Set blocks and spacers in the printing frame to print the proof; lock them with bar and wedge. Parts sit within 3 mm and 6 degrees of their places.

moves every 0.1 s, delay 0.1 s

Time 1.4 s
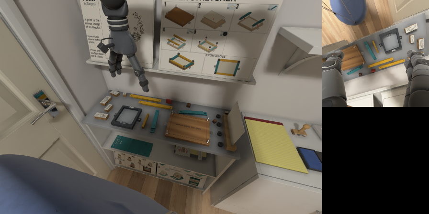C544 R471571363500600499423500563152t500408677i515590678m485590678e567480314 E540544

R500499499
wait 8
R501499498t500501500i500499500m500499500
R506501496500497500500t500509500i500491500m500491500e506492494
R513505495500493500500t500512500i500488500m500488500e511484487
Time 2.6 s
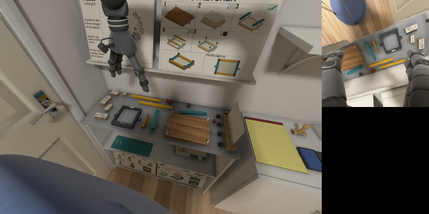C544 R471571363500600499423500564152t500408677i515590678m485590678e567480314 E540544

R523510492501489500500t500511499i500489499m500489499e519478481
R533514490501484500500t500508499i500490499m500490499e524473476
R543518488500480500500t500506500i500489500m500489500e533477476
R549521486499477501500t500506500i500488500m500488500e542490481
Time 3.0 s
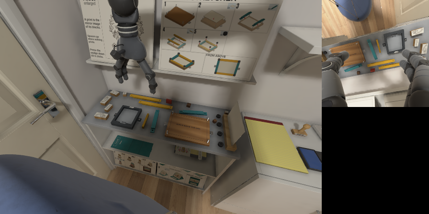C544 R480576361501600500413500550131t500422676i515575678m485575678e573470306 E540544

R552523486500476501500t500506500i500488500m500488500e547499485
R552523487500475500500t500507500i500488500m500488500
R551523486500475500500t500508500i500488500m500488500
R550524486500476500500t500509500i500495500m500495500
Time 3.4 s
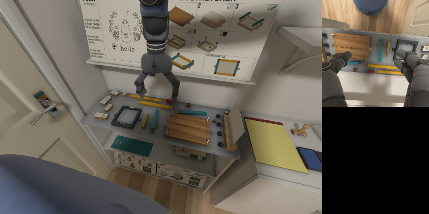C544 R502586356500600500401500516108t500430677i515561678m485561678e591468299 E540544

R551524486500476499500t500509500i500495500m500495500e538503483
R551523487500476499500t500509500i500496500m500496500e535502482
R550523487500476499500t500509500e535504482
R550523487500475499500t500501500i500497500m500497500e535506482
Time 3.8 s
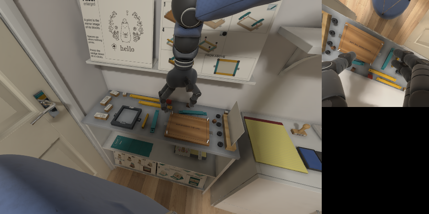C544 R524597350500600500402500480090t500441677i515553678m485553678e608469291 E540544

R551524487500475499500t500510499i500489499m500489499e534506481
R550523487500476499500t500503500i500499500m500499500e538513482
R548522487500477499500t500511500i500494500m500494500e538517483
R545521488500478499500t500499500i500505500m500505500e532513483
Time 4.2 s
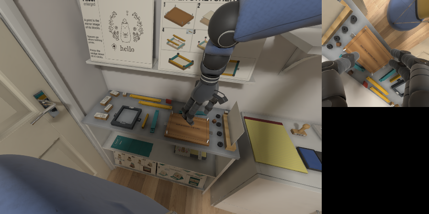C544 R546608345500600500416500445074t500449676i515546678m485546678e624473283 E540544

R535517491500483499500i500504500m500504500e523508486
R523511493500488499500e515505490
R511505497500494499500
R502500500500498499500
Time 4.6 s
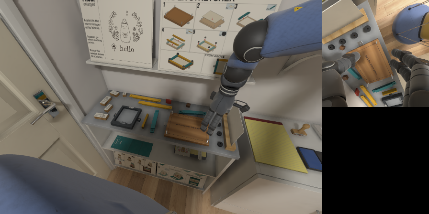C544 R562616340499600500434500425079t500449676i515550678m485550678e634477277 E540544

R499499500
hold
hold
hold
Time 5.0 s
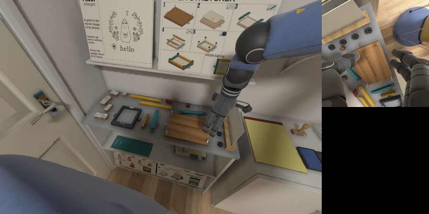C544 R563616340500600500435500424079t500449676i515550678m485550678e635477277 E540544

R498498500
R497498500
hold
hold
hold
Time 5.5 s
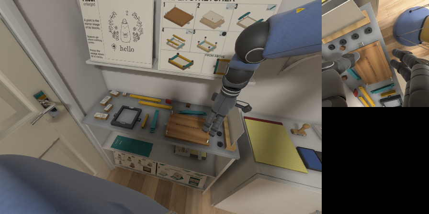C544 R563616340500600500435500424080t500449676i515550678m485550678e635477277 E540544

B499503503
B495510512
B488520525
B482531539
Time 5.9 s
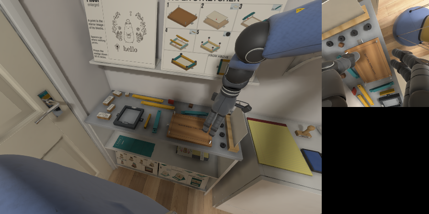C544 R562616340499600500435500424080t500448676i515550678m485550678e635477276 E540544

B477540550
B473547558
B469552565
B467555569
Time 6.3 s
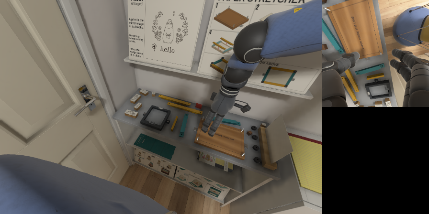C544 R562616340500600500435500424080t500448676i515550678m485550678e638476273 E540544

B466556570
B468554568
B470550564
B474545556
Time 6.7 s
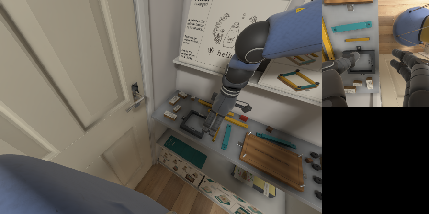C544 R563616340500600500435500424080t500448676i515550678m485550678e640476272 E540544

B479537545
B485527533
B491516519
hold
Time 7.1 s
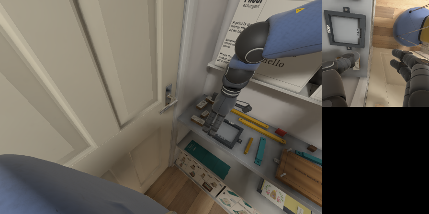C544 R564616340501600500435500424080t500448676i515550678m485550678e637476275 E540544

hold
hold
hold
hold
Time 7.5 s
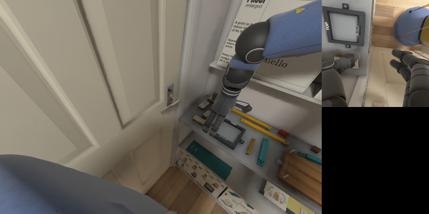C544 R563616340500600500435500424080t500448676i515550678m485550678e634477277 E540544

hold
hold
hold
E495499
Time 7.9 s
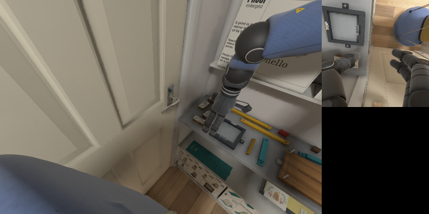C544 R563616340500600500435500424080t500448676i515550678m485550678e635476277 E540544

E476493
E445484
E410474
E382465
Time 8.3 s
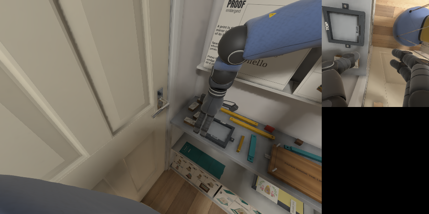C542 R548616347500600500445500416080t500448676i515550678m485550678e627477293 E532542

E366460
E364460
E377464
E403472
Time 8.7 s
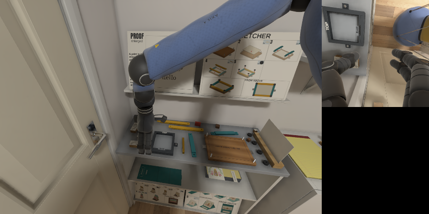C532 R479620351500600500498500400080t500448676i515550678m485550678e575481348 E500532

E440483
hold
hold
hold
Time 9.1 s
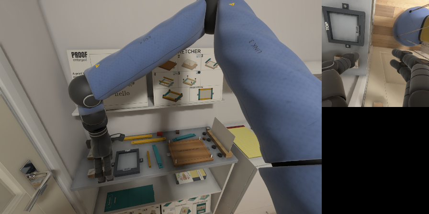C528 R447622340500600500525500403080t500448676i515550678m485550678e540482362 E485528

hold
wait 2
R494502502t500504500i500497500m500497500
R488506506t500510491i500488488m500488488
R480512510t500512487
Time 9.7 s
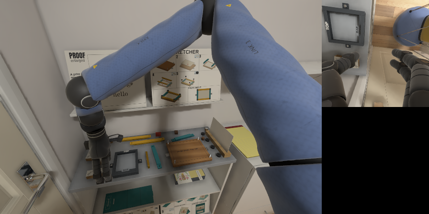C528 R445622340500600500525500403079t500449676i515550678m485550678e538483363 E484528

R474516514t500512484i500487485m500487485
R467521520t500510489i500491491m500491491
R461524523t500508500i500498501m500498501e465522504
R459527523t500494506i500500498m500500498e462523503
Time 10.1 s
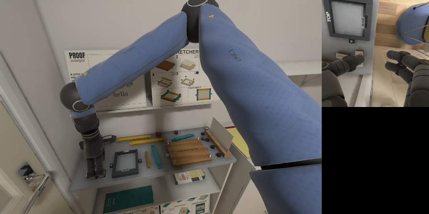C528 R435629347500600500525500403046t500465660i515533662m485533662e528489365 E484528

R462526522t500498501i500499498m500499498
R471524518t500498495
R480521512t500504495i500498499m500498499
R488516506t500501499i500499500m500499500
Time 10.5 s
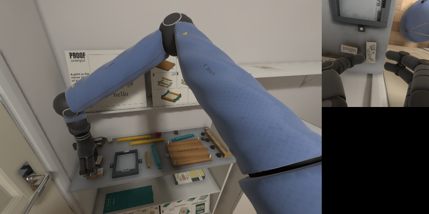C528 R420641356501600499525499403045t500464661i515532660m485532660e514499365 E484528

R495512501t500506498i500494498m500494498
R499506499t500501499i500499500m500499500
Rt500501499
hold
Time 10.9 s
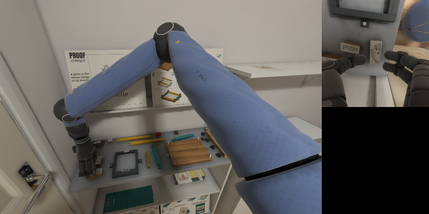C528 R417647358500600500525500403037t500469658i515528659m485528659e510504366 E484528

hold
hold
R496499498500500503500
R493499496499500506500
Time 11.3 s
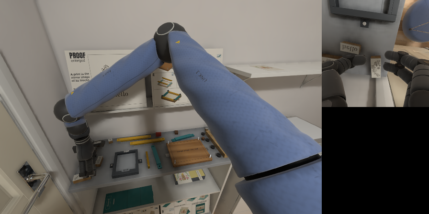C528 R417647358500600500525500403039t500468658i515530660m485530660e511504366 E484528

R491499495498501510500
R488499494497501514500e532515517
R485498492496501518500e541522521
R482498491495502521500e545530523
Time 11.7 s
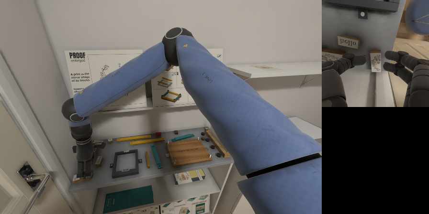C528 R412647356486599497524501403039t500468658i515530660m485530660e519508371 E484528

R484499492495502519500e540531520
R487500493496501515500
R490501495497501511500
R494502496498501507500
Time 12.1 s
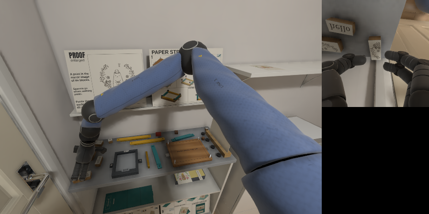C528 R405646353462592492522500402039t500468658i515530660m485530660e533518378 E484528

R496501498499500504500
hold
hold
hold
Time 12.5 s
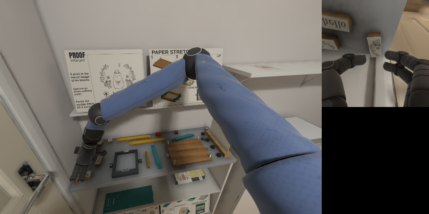C528 R403647352456589490521500402039t500468658i515530660m485530660e537522380 E484528

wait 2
R499499498
hold
R499499498
hold
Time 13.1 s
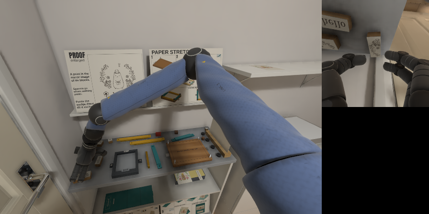C528 R403647352456589490521500402039t500468658i515530660m485530660e537522381 E484528

hold
R496503498
R494508498
R493513498
R493514498
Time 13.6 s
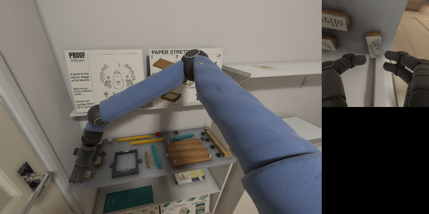C528 R401649352456589490521500402039t500468658i515530660m485530660e535524381 E484528

R495513498
R498510498e495507501
R499507499
R500505499
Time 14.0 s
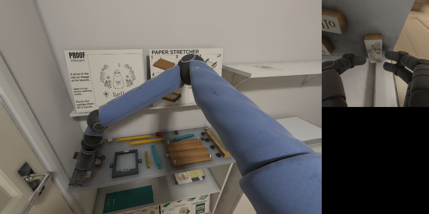C528 R400655351456589490521500402039t500468658i515530660m485530660e533528381 E484528

hold
hold
hold
Rt500505500i500495500m500495500
hold
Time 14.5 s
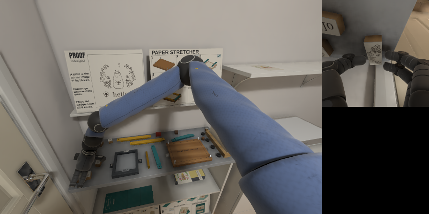C528 R400656351456589490521500402039t500468658i515530660m485530660e532529381 E484528

Ri500495500m500495500
Rt500503500i500495500m500495500
Ri500495500m500495500
Rt500503500i500495500m500495500
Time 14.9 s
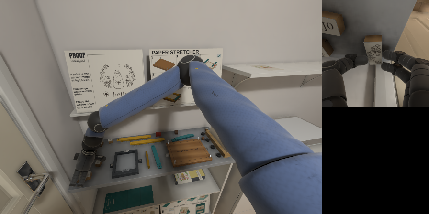C528 R400656351456589490521500402029t500473658i515524660m485524660e532529381 E484528

Rt500498500i500501500m500495500
R499499499m500495500
Rm500495500
Rm500495500
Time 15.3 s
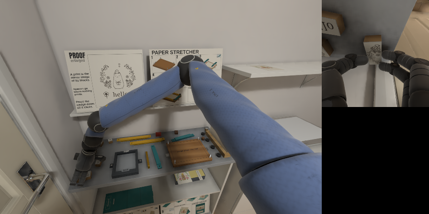C528 R400656351456589490521500402026t500472659i515523660m485518660e532529381 E484528

Rm500495500
Rm500495500
Rm500495500
Rm500495500
